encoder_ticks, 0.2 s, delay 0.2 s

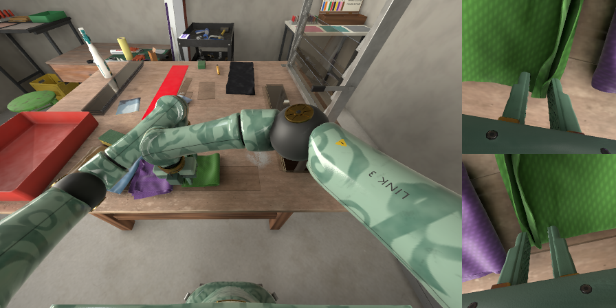R joints 98 -20 -109 66 112 -88 113, 456 155 29, 14 -3 -99, 0 -100 3, 22. L joints 63 21 -48 82 99 -130 -91, 567 155 28, 0 -5 -100, 0 100 -5, 22. Torso joints 249. Base. Head 0 50. Camera 182 0 498, 64 0 -77, 0 -100 0
3166,1825,808,2799,3319,1050,3337,22,2766,2290,1504,2981,3174,565,1013,22,249,0,0,2048,2049,2617

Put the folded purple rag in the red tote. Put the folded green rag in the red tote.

3160,1809,826,2773,3310,1067,3323,22,2772,2307,1502,2994,3190,523,1031,22,248,0,0,2048,2050,2617
